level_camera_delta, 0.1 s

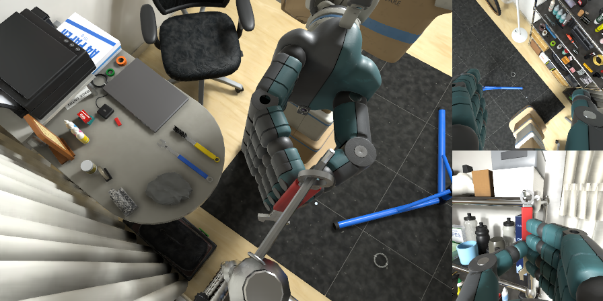R 71 299 77, -32 -5 -95, -95 0 32, 0, tips 0 -12 178, 43 8 183, 14 8 183, -14 8 183, -43 8 183. L 765 462 149, 6 91 -41, -96 -6 -27, 156, tips 0 97 180, 43 -93 183, 14 -93 183, -14 -93 183, -43 -93 183. Camera 1350, 2 94 34, 100 -2 0

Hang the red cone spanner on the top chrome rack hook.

R497500495t500531480i500485493m500485493r500485493l500485493 L500500500
